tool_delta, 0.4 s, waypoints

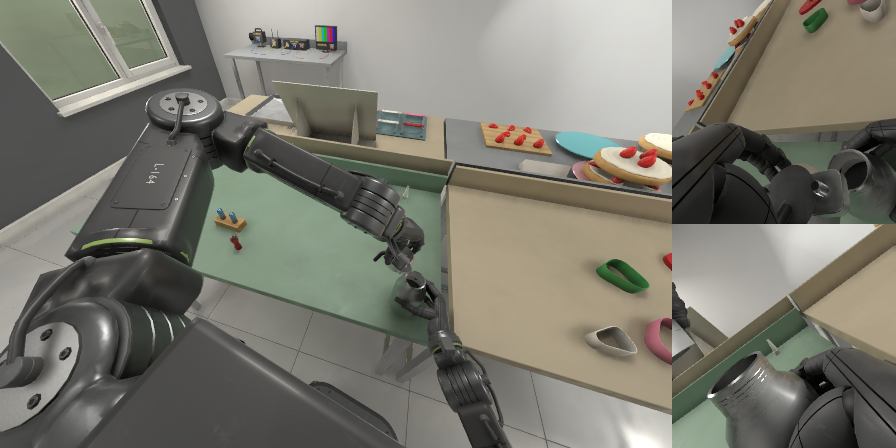R 179 517 244, -67 20 71, 73 -1 69, 66, tips 14 0 104, 19 78 105, 4 79 105, -9 79 102, -22 76 91. L 139 404 272, -1 100 0, -87 0 -49, 50, tips 13 -7 105, 20 -71 105, 5 -70 105, -9 -36 48, -18 -35 44. Base. Head 27 48. Camera 1399, 0 75 67, 100 0 0

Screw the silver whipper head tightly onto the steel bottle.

R496502499500500501485t498552487i498473498m499486499r500494500l499497501 L548478520501501500485t501474496i498514499m500511497r500500499l500499499 B500500500
